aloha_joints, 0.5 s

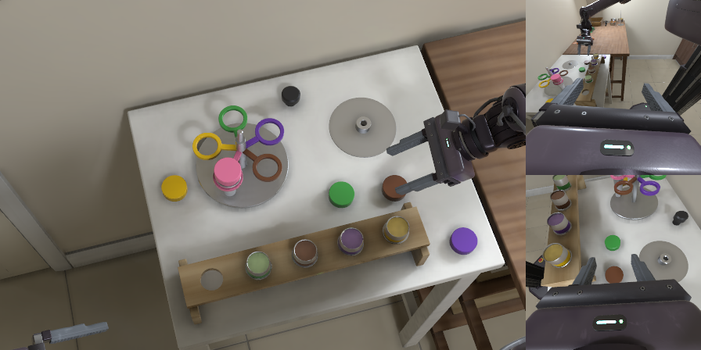R joints 25 74 -39 64 -63 42 -169, 467 -456 88, 35 69 -64, 89 -45 0, 64. L joints 63 69 -67 107 -55 55 -151, 403 120 287, -27 -91 -32, -94 32 -12, 110. Torso joints 790. Base. Camera 150 45 1323, 33 -22 -92, -57 -82 0
[1.098, 1.201, -1.177, 1.872, -0.966, 0.961, -2.637, 1.00, 0.432, 1.287, -0.686, 1.117, -1.094, 0.738, -2.955, 0.58, 0.790, 0.000, 0.000, 0.000]

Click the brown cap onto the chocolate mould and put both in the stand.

[1.097, 1.202, -1.178, 1.872, -0.965, 0.961, -2.639, 1.00, 0.880, 1.234, -1.354, 0.953, -0.983, 0.944, -3.012, 0.58, 0.791, 0.000, 0.000, 0.000]
